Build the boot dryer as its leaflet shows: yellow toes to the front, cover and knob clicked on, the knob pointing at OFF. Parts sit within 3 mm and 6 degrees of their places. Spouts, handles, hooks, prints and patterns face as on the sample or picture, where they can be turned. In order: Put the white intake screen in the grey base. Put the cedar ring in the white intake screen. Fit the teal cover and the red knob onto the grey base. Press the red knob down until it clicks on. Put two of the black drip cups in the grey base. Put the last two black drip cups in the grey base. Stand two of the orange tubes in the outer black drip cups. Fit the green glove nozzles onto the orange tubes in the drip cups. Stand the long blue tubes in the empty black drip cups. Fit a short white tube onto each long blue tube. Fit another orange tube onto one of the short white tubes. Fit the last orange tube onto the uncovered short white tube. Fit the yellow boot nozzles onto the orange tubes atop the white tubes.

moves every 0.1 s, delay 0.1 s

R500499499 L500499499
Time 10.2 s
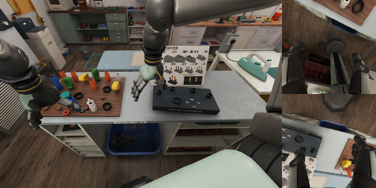C546 R509587341499600500406500467126t500425645i523574647m500574647r477574647e580497318 L423591310500600500594500533126t500576645i523426647m500426647r477426647e382499249

L500499499500498500500
L499499500500496500500
L498499501500493500500
R501500499 L497499502500489500500
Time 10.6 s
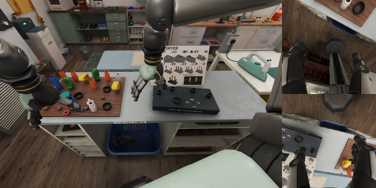C546 R509587341500600500406500467126t500425645i523574647m500574647r477574647e580497318 L423590310500600499592500538126t500576645i523426647m500426647r477426647e382499250

L495498504500485500500
L494497505500483500500
L494497504500482500500
L494497504501482500500
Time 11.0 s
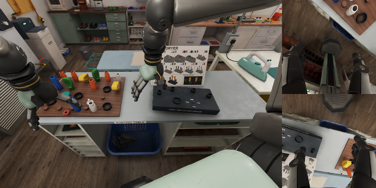C546 R509587341500600500406500467126t500425645i523574647m500574647r477574647e580497318 L420590312501600499580500560126t500576645i523426647m500426647r477426647e381501250

L494497504501482500500
L494497505500482500500
L495498505500482500500
L495498505500482500500e503499504
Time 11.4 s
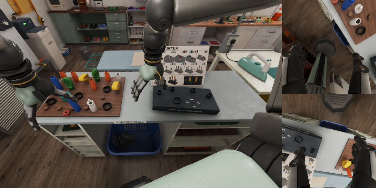C546 R509587341500600500406500467126t500425645i523574647m500574647r477574647e580497318 L418589315501600500561500579126t500576645i523426647m500426647r477426647e381502251

L494497505500482500500
L494497505500482501500e504498503
L494498504500482500500e506495502
L494497505500481500500e506494502
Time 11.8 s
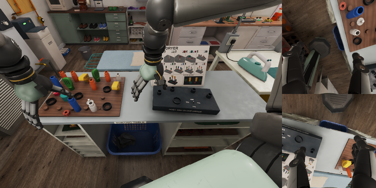C546 R509587341500600500406500467126t500425645i523574647m500574647r477574647e580497318 L415588317501600500538500593126t500576645i523426647m500426647r477426647e382500251

L494497505500481500500
L494497505500482500500
L494498505501482500500
L495498505501482500500
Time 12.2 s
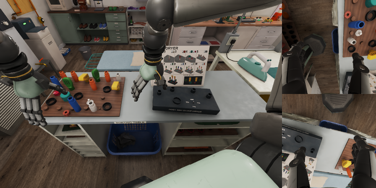C546 R509587341499600500406500467126t500425645i523574647m500574647r477574647e580497318 L412587320501600500510500599126t500576645i523426647m500426647r477426647e382501252

L495497504500482500500
L494497504500482501500
L494497505500482501500e505497505
L494498505500482500500e508493503
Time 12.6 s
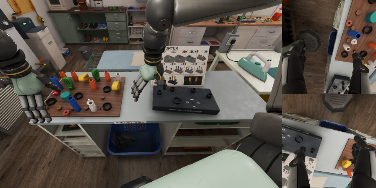C546 R509587341500600500406500467126t500425645i523574647m500574647r477574647e580497318 L409587322500600500483500599126t500576645i523426647m500426647r477426647e383501253

L494497505500482500500e507494503
L494497504500482500500e503499504
L494497505500482500500
L494498505500482500500
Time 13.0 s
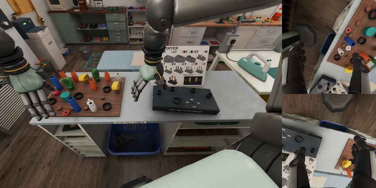C546 R509587341499600500406500467126t500425645i523574647m500574647r477574647e580497318 L406586325500600500457500590126t500576645i523426647m500426647r477426647e384500254

L494498505500482500500
L494498504500482500500
L495497504501482500500e504499504
L495497504500482500500e507495503
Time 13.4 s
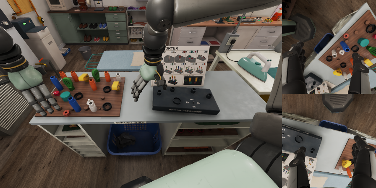C546 R509587341500600500406500467126t500425645i523574647m500574647r477574647e580497318 L404585328501600500434500575126t500576645i523426647m500426647r477426647e385500255

L494497505500481500500e507496505
L494497505500482501500
L494497505500482501500
L494498505500482500500
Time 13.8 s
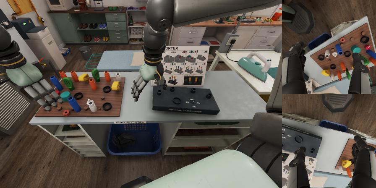C546 R509587341499600500406500467126t500425645i523574647m500574647r477574647e580497318 L401584330500600500416500554126t500576645i523426647m500426647r477426647e386500257

L494498505501482500500
L494498504500482500500
L494497504500481500500e505500506
L495497505500482500500e508496505
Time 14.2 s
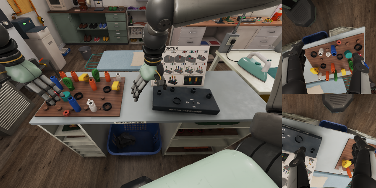C546 R509587341500600500406500467126t500425645i523574647m500574647r477574647e580497318 L398583333500600500404500529126t500576645i523426647m500426647r477426647e387501259

L495497504500483500500e507496505
L496497503500485500500
L496498503500488500500
L497499502500492500500
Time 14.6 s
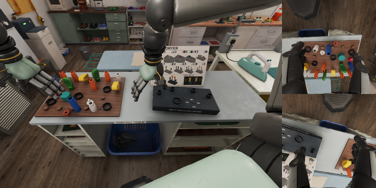C546 R509587341499600500406500467126t500425645i523574647m500574647r477574647e580497318 L396583335500600500400500507126t500576645i523426647m500426647r477426647e388500260

L499499500500496500500
hold
hold
hold
hold
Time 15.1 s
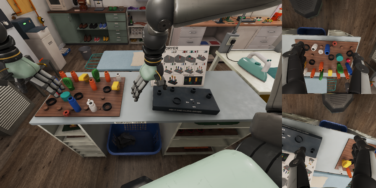C546 R509587341499600500406500467126t500425645i523574647m500574647r477574647e580497318 L396583335500600500400500503126t500576645i523426647m500426647r477426647e388500261

hold
L500499499501499500500
hold
L500499499500500500500
hold
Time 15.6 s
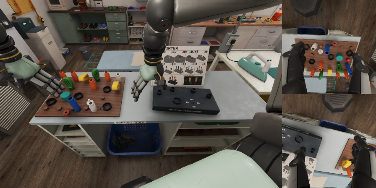C546 R509587341500600500406500467126t500425645i523574647m500574647r477574647e580497318 L396583335500600500400500503126t500576645i523426647m500426647r477426647e388500260

hold
L500501499500501500500t500496500i500504500m500504500r500504500
L499504500500504500500t500493500i500507500m500507500r500507500
L497509503500507500500t500490500i500510500m500510500r500510500
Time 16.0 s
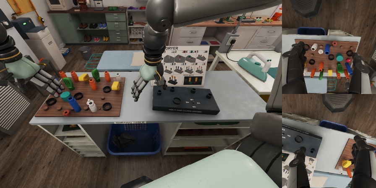C546 R509587341499600500406500467126t500425645i523574647m500574647r477574647e580497318 L395584336500600500400501505124t500572645i523430647m500430647r477430647e388501261

L495513506500510501500t500489500i500510500m500510500r500510500
L493518508500513500500t500491500i500511500m500511500r500511500
L492521509500516500500t500492500i500511500m500511500r500511500
L491523510501518500500t500494500i500511500m500511500r500511500
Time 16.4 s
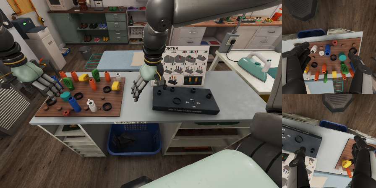C546 R509587341500600500406500467126t500425645i523574647m500574647r477574647e580497318 L392591339500600499403500524100t500561646i523443647m500443647r477443647e389504265

L491522510501518500500t500494500i500511500m500511500r500511500
L491522509500517500500t500493500i500511500m500511500r500511500e501516514
L492522510500518500500t500492499i500511500m500511500r500511500e500520515
L492523510501518501500t500491499i500511500m500511500r500511500e499521515
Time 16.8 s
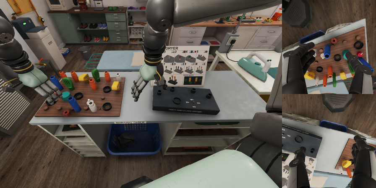C546 R509587341500600500406500467126t500425645i523574647m500574647r477574647e580497318 L388601344500600499413501549080t500554646i523456647m500456647r477456647e389510270

L491523510501517501500t500491500i500505500m500505500r500505500e499522514
L491521508500516500500t500490500i500505500m500505500r500505500e500522514
L493518507500514500500t500490500i500504500m500504500r500504500e502518513
L495514506500511500500t500490500e503513510
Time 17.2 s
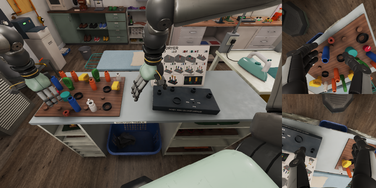C546 R509587340500600500406500467126t500425645i523574647m500574647r477574647e580497318 L385610348500600500427500569062t500544645i523463647m500463647r477463647e388518275

L497509503500508500500t500496499i500504499m500504499r500504499e503510508
L499504501t500483497i500511498m500511498r500511498e502507505
L500501500t500498500i500500499m500500499r500500499
Lt500499500i500497500m500497500r500497500
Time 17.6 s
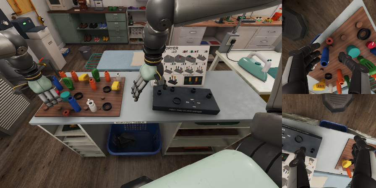C546 R509587340500600500406500467126t500425645i523574647m500574647r477574647e580497318 L383613350500600499432501574044t500532644i523471646m500471646r477471646e388521277

Lt500504501i500495501m500495501r500495501
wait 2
L500499498
L501498497
hold
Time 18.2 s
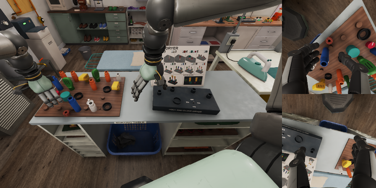C546 R509587340500600500406500467126t500425645i523574647m500574647r477574647e580497318 L383613350500600499432500574053t500536645i523466647m500466647r477466647e388521276

hold
hold
L500510499
L500522499
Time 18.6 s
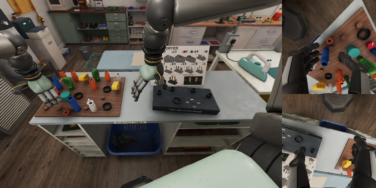C546 R509587340500600500406500467126t500425645i523574647m500574647r477574647e580497318 L384613349500600500432500574053t500536645i523466647m500466647r477466647e388521276

L500532498e494524505
L500536499501501500500e493528505
L500538498e495529506
L501536498e496531506
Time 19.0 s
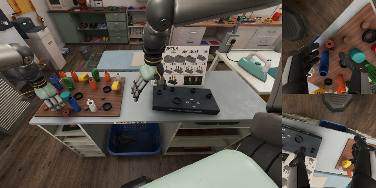C546 R509587341500600500406500467126t500425645i523574647m500574647r477574647e580497318 L383628349500600500433500574053t500536645i523466647m500466647r477466647e385532278

L501533498e499528507
L500528499e502519506
L501520499e503512505
L501512499e503511505
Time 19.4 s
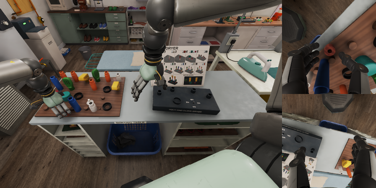C546 R509587340500600500406500467126t500425645i523574647m500574647r477574647e580497318 L383640349500600500433500574053t500536645i523466647m500466647r477466647e384539279

L501505499e503506504
hold
hold
hold
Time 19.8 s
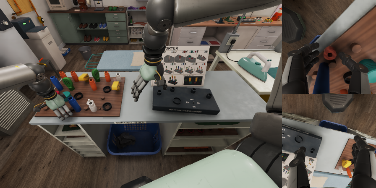C546 R509587340500600500406500467126t500425645i523574647m500574647r477574647e580497318 L384644349500600500433500574053t500536645i523466647m500466647r477466647e385541280

hold
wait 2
R494502500500501500500t500503500i500497500m500497500r500497500 L500501500t500496500i500503500m500503500r500503500
R487505501500503500500t500507500i500493500m500493500r500493500 L500502501t500493500i500507500m500507500r500507500
R477509504500505500500t500510500i500491500m500491500r500491500 L500502501t500490500i500510500m500510500r500510500
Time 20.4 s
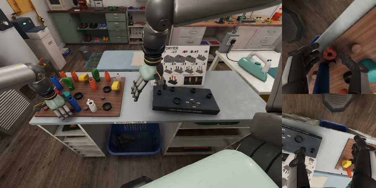C546 R507588341500600500405500468126t500426645i523572647m500572647r477572647e577497319 L383644350500600500433500574050t500535645i523467647m500467647r477467647e385542280

R468513506500507500500t500511500i500490500m500490500r500490500 L500500500t500498500i500501500m500501500r500501500
R460516508501509500500t500509499i500490499m500490499r500490499 Lt500495499i500502500m500502500r500502500
R455518509501509500500t500507499i500489499m500489499r500489499e452509514 Lt500498500i500501500m500501500r500501500
R453519509500510500500t500506500i500489500m500489500r500489500e449511512 Lt500495500i500505500m500505500r500505500
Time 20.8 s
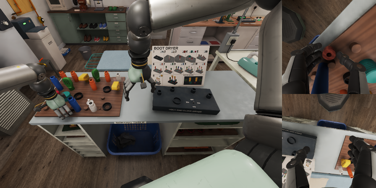C546 R493594344500600500402500479102t500438645i523559647m500559647r477559647e560500325 L383645350500600500433500574039t500529645i523472647m500472647r477472647e385542280

R453519509500510500500t500506500i500490500m500490500r500490500e449515510 Lt500496500i500505500m500505500r500505500
R454519509501510501500t500507500i500489500m500489500r500489500e451518508 Lt500499500i500501500m500501500r500501500
R454519509501510501500t500508500i500489500m500489500r500489500e451520505 L501498499t500495498i500502499m500502499r500502499
R454519509501510501500t500509500i500488500m500488500r500488500e450522502 L501495499t500492498i500503499m500504499r500503499
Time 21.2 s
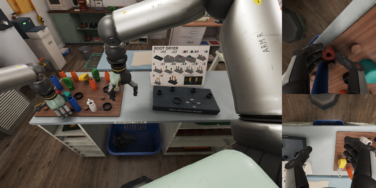C546 R472603348500600500400500494083t500445645i523546646m500546646r477546646e539507328 L383645350500600500433500574033t500526645i523476647m500475647r477476647e385542280

R454519509501510501500t500510500i500488500m500488500r500488500e450524499 L502491498t500491498m500505499
R459517508501509501500t500510500i500488500m500488500r500488500e454523496 L504485496500499500500t500492498i500503499m500507498r500503499
R466514506501507500500t500510500i500488500m500488500r500488500 L507480493500497500500i500503499m500509498r500503499
R476510505501505500500t500510500i500488500m500488500r500488500 L514476487500494500500i500503500m500510498r500503500
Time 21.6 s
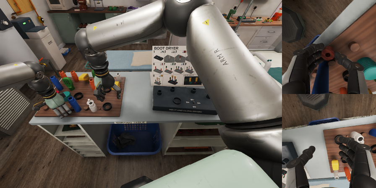C546 R453611352500600500400500508060t500455645i523532647m500532647r477532647e520516326 L385641349500600500432500573031t500522644i523479645m500473647r477479645e384538278

R485506503501504501500t500510500i500495500m500495500r500495500 L521475480500491501500
R494502501t500511500i500495500m500495500r500495500 L528475474500488501500
Rt500511499i500498500m500498500r500498500 L534476470500486500500
Rt500512499 L532480471500487500500t500494499m500509498
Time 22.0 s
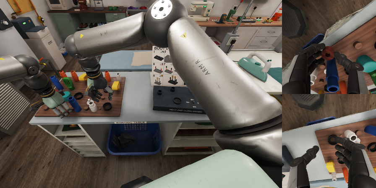C546 R447614353500600500401500512040t500466645i523524647m500524647r477524647e515519325 L394630340499600501422499562031t500522644i523481646m500474647r477481646e378532270

Rt500503499i500497500m500497500r500497500 L528482474500488500500t500495499m500508498e495486488
Rt500501500i500499500m500499500r500499500 L521487480499491499500t500496499i500499500r500499500e500484493
Rt500502500 L514491487499494499500t500497499m500507498e502490498
Rt500502500 L508496493t500498500i500498501m500506499r500498501
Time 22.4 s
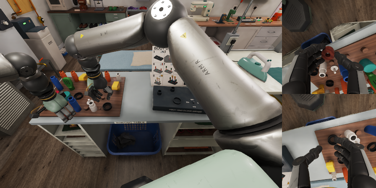C546 R447614354500600500401500512032t500472645i523521647m500521647r477521647e515519326 L404624330500600501413499549031t500522644i523481646m500474647r477481646e376527266

Rt500505499i500498499m500498499r500498499 L504498498500499500500
Rt500502500i500501500m500501500r500501500 Lm500508498
Ri500499500m500499500r500499500 Lm500506499
Rt500504499i500498500m500498500r500498500 Lt500498499i500499500m500505499r500499500
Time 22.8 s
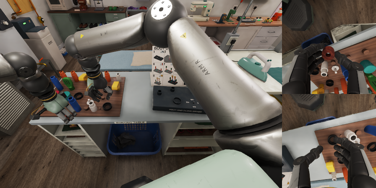C546 R447614353500600500401500512028t500475644i523521646m500521646r477521646e515519325 L405623329500600500412500548031t500524645i523480646m500474647r477480646e376527265

Rt500499500i500501500m500501500r500501500
Rt500501500 Lt500498500
R503498498 L502499500
Lt500496499i500501500m500506499r500501500
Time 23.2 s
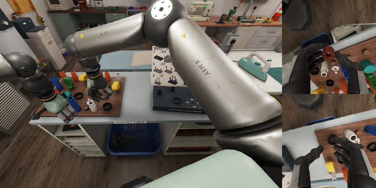C546 R447614353500600501401500512028t500476644i523521646m500521646r477521646e515519326 L405623330500600500412500548032t500524645i523479646m500475647r477479646e376527266

Lm500505499
Lt500496499
Lt500497499i500499500r500499500
Lt500498500m500504499 B502501500
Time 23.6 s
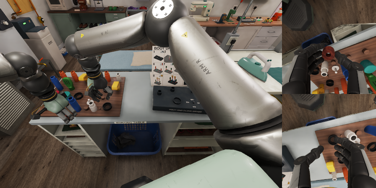C546 R447613353500600501401500512028t500476644i523522646m500522646r477522646e516519326 L406623330500600500412500548031t500524645i523480646m500475647r477480646e376527266

B509507501
B521516503
B532524505
Lt500498499 B539530506
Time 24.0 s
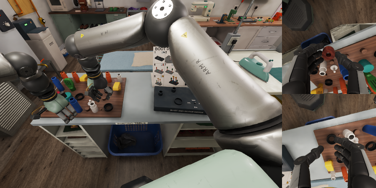C546 R446613354499600501401499512028t500476644i523522646m500522646r477522646e511519329 L405623331499600501412499548032t500525646i523478646m500475647r477478646e372527269

B543533506
B542532506
R502497497500500500500 B536527505
Lt500496499i500501500m500505499r500501500 B528521504
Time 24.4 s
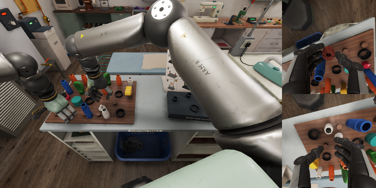C546 R448614353500600500401500512028t500476644i523522646m500522646r477522646e515519326 L406624329500600500412500548032t500525645i523478646m500475647r477478646e376527266

Lt500494499m500506499 B516512502
Li500502500r500502500
Lt500495499
Lt500497499i500500499m500505499r500500499
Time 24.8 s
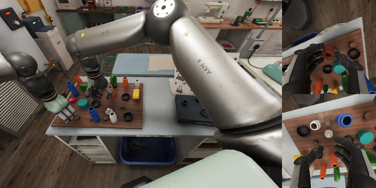C546 R448613353500600500401500512028t500476644i523522646m500522646r477522646e518518325 L407624329500600500412500548031t500523645i523480646m500474647r477480646e378526265

Lt500498499i500499500r500499500
hold
hold
Lt500498500i500499500m500504499r500499500
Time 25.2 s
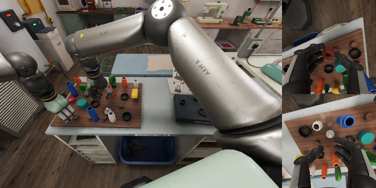C546 R447614353500600500401500512028t500476644i523522646m500522646r477522646e515519326 L405624330500600500412500548032t500524645i523479646m500474647r477479646e376527266

hold
R504498498
hold
R501503500 Lt500498499
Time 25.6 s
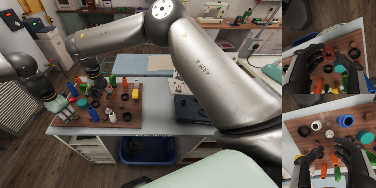C546 R447613353500600500401500512028t500476644i523522646m500522646r477522646e515519326 L406623330500600500412500548032t500524645i523479646m500474647r477479646e376527266

R500512500
R500522500
R501529500 Lm500505499
R501533500 Lt500495499i500501500m500506499r500501500
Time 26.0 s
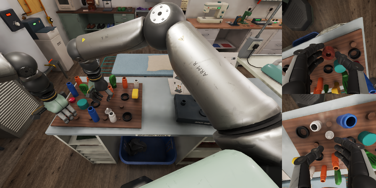C546 R447620354500600500401500512028t500476644i523522646m500522646r477522646e514524327 L405624330500600500412500548032t500524645i523479646m500475647r477479646e376527266

R501533500 Lt500494499i500502500m500507499r500502500
R501531499 Lt500494498m500507498
R502527499 Lt500495499i500501500m500506499r500501500
R502522499 Lt500497499m500505498
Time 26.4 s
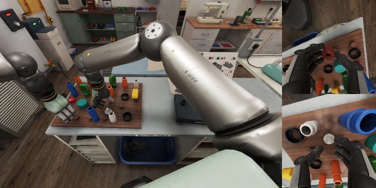C546 R447634354500600500401500512028t500476644i523522646m500522646r477522646e512533329 L406623330500600500412500548031t500523645i523480646m500475647r477480646e376527266

R502515499e495508499 Lt500498499i500499500r500499500
R502509499e496506499 Lt500498500m500505499
R501503499e497504499 Lt500498500
R501501499 Li500499500r500499500
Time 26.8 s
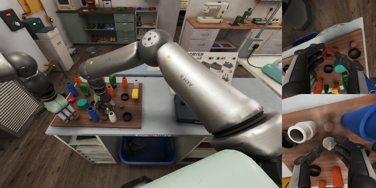C546 R447641354500600500401500513028t500476644i523522646m500522646r477522646e511536329 L406623330500600500412500548032t500524645i523480646m500474647r477480646e376527266

hold
Lt500498499m500504499
hold
hold
hold
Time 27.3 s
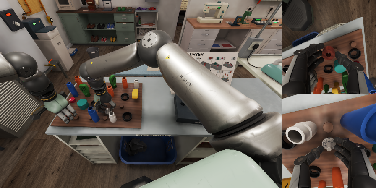C546 R447641354500600500401500512028t500476644i523522646m500522646r477522646e511535329 L406623330500600500412500548032t500525645i523479646m500475647r477479646e376527266

Lt500496499m500505499
R501499499t500503500i500496500m500496500r500496500 Lt500495499i500501500m500506499r500501500
Rt500507500i500493500m500493500r500493500 Lt500494499
Rt500510500i500490500m500490500r500490500 Lt500495499
Rt500501500i500499500m500499500r500499500 Lt500496499m500505498
Rt500504499i500498499m500498499r500498499 Lt500498499
